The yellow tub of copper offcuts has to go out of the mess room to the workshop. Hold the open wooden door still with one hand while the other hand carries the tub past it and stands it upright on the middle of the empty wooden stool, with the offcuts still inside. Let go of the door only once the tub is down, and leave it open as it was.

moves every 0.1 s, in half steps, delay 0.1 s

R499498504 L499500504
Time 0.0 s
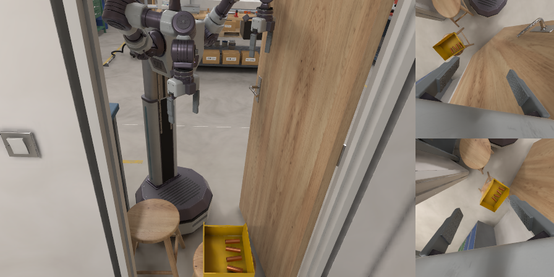C533 R482622475500600500570500571104e428539502 L559585553500600500570500571104e542514616

R493494505499498498500 L500500506
R482490509499492496500e480488509
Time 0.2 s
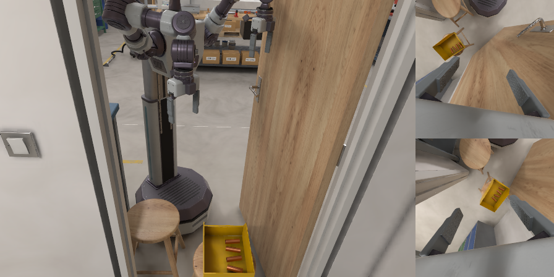C533 R482622476500600500570500571104e428539502 L559585553500600500571500571104e542514616

R466482512495484493500e454482514 L499500509502502499500
R450474515494478489496e428480519 L498500513501502497497
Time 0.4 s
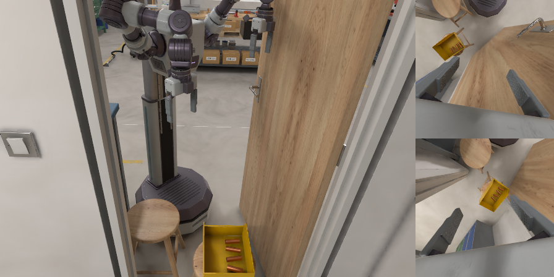C533 R481621476501600500568499573104e425538503 L559585553500600500570500571104e542514616

R436470518495474487500e409488524 L497500516501502497500
R431466520495470485500e401496531 L500500517504504499500
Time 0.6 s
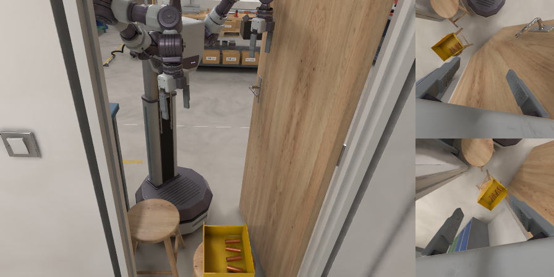C533 R474618477507600497560498580100e417535505 L559585555501600501571498570101e542514616

R428464519495468485500e398500536 L500502517506504498500
R426462520495468485496e401502543 L502502516505504496495
